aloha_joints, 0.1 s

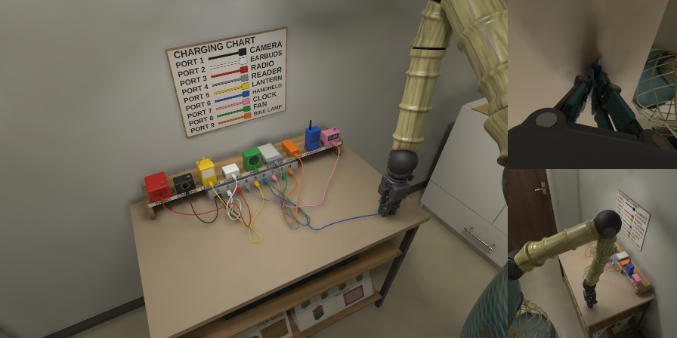R joints 160 56 -61 136 24 15 58, 185 -584 20, -3 -1 -100, -41 91 1, 9. Torso joints 678. Base. Camera 477 211 852, 18 -74 -64, -98 -19 -5
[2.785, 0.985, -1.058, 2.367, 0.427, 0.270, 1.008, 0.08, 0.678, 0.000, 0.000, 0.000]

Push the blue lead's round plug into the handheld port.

[2.809, 0.913, -1.081, 2.400, 0.433, 0.229, 1.014, 0.00, 0.678, 0.000, 0.000, 0.000]
